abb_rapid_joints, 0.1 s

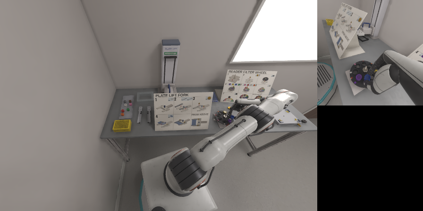R joints 78 68 37 -9 123 -138, 296 -586 76, -13 32 -94, 93 37 0, 9, tips 23 45 176, 22 85 178, 10 64 89, -14 61 79, -31 59 72. Torso joints 503. Base. Camera 14 129 767, 62 -20 -76, -31 -95 0
MoveAbsJ [78.3,68.4,37.1,-9.3,123.3,-138.3], vmax, fine, tool0;
g_MoveTo 8.7;
Set_thumb [22.5,44.6,176.3];
Set_index [22.0,85.3,178.5];
Set_middle [9.6,63.8,89.3];
Set_ring [-14.2,60.7,79.2];
Set_little [-31.2,59.3,71.9];
Set_torso [503.3];
Set_base [0.0,0.0,0.0];

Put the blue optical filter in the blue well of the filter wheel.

MoveAbsJ [78.1,69.4,35.7,-10.2,124.4,-139.4], vmax, fine, tool0;
g_MoveTo 0.0;
Set_thumb [23.6,53.9,174.2];
Set_index [23.6,75.5,175.9];
Set_middle [9.5,63.3,89.8];
Set_ring [-14.4,61.1,78.7];
Set_little [-30.6,59.3,71.9];
Set_base [0.1,0.1,0.0];
